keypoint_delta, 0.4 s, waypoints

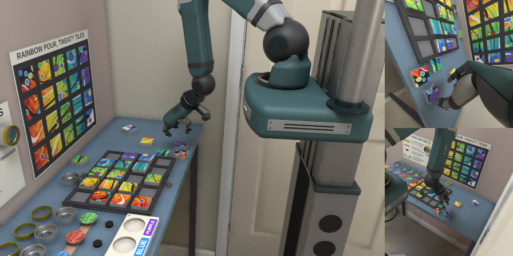R -40 520 1103, 14 88 46, -98 18 -4, 32, tips 15 15 124, 15 79 125, 6 43 74. Base. Camera 593, 1 41 91, 100 -2 0

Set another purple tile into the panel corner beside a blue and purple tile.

R515534529491515476483497502t500500500i500500500m500500500 B500500500
